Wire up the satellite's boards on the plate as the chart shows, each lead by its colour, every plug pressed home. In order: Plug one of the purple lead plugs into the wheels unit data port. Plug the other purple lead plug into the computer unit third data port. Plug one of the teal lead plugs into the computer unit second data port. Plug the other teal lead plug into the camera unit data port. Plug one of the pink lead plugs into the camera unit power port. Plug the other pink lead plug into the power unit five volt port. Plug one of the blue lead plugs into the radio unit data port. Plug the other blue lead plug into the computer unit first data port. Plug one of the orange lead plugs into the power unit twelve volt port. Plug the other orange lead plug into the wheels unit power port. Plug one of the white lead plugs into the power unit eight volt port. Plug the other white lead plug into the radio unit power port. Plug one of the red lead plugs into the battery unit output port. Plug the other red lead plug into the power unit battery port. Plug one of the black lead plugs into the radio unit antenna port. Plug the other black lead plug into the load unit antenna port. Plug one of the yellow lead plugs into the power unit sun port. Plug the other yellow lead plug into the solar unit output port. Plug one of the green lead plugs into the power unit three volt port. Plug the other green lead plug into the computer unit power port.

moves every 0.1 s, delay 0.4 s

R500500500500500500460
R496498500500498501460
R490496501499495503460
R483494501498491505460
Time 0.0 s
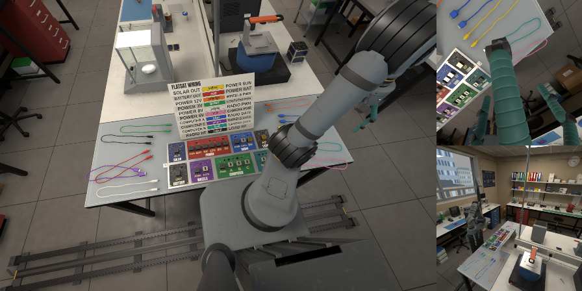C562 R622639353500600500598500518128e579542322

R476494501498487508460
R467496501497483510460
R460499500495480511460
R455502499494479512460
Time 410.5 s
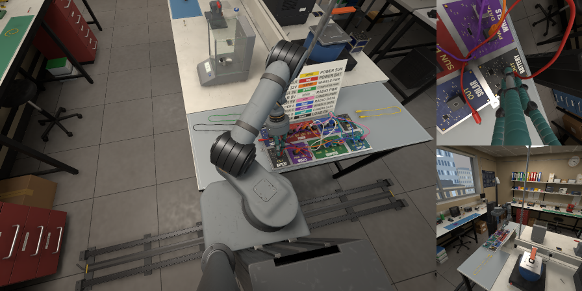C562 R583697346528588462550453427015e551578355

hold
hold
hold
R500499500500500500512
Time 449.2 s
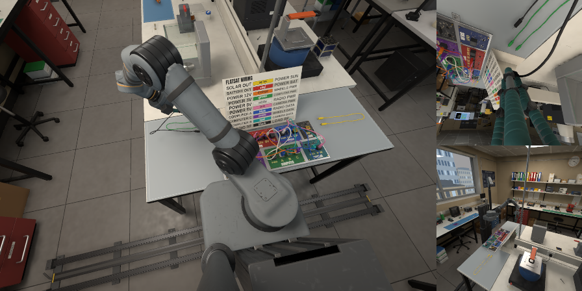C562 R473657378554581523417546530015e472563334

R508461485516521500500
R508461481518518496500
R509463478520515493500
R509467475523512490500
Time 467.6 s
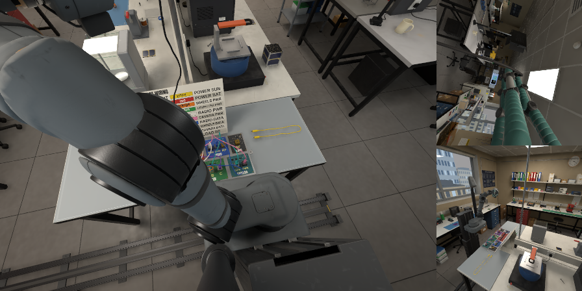C562 R493521342572508569443450565015e488540269

B501492500
B500491500
B500490500
B500490500
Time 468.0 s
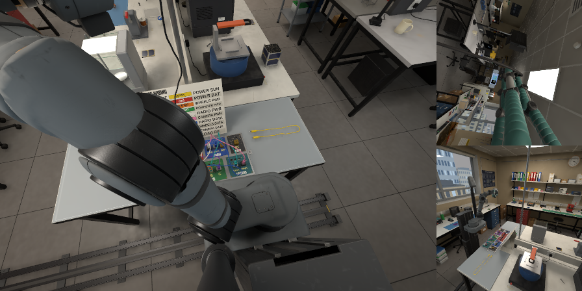C562 R493521342572508569443450565015e488540269

B501490500
B501490500
B500490500
B500490500
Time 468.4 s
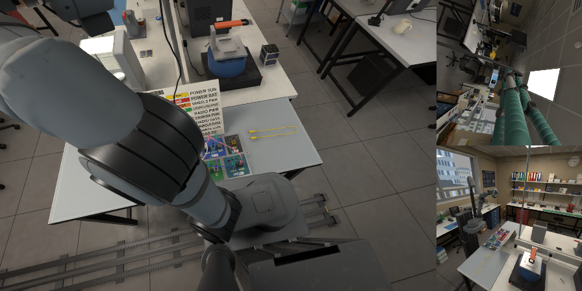C562 R493521342572508569443450566015e488540269

B500491500
B501492500
B501494500
B500495500
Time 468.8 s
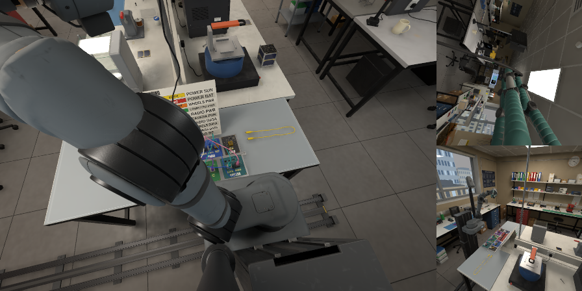C562 R493521342572508569443450566015e488540269

B500496500
B500497500
hold
hold
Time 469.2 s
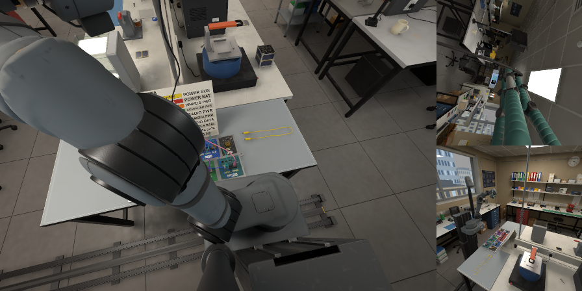C562 R493521342572508569443450565015e488540269

B500499500
B500498500
B500496500
B500495500
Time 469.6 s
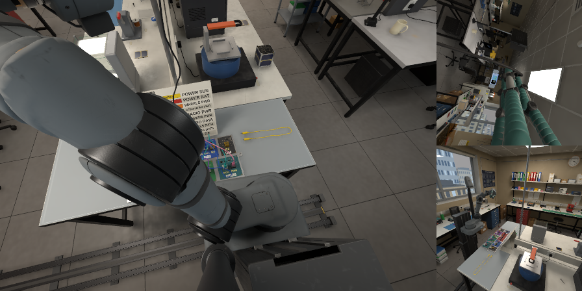C562 R493521342572508569443450565015e487540269

B500495500
B501494500
B501493500
B500492500
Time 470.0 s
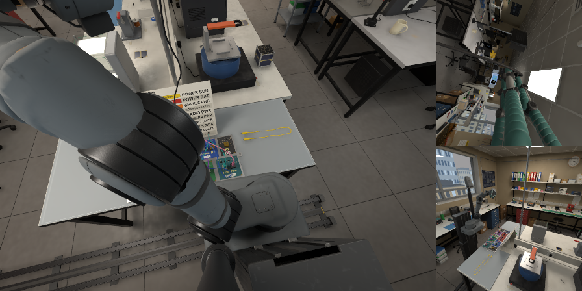C562 R493521342572508569443450565015e488540269

B500491500
B500490500
B501489500
B501489500
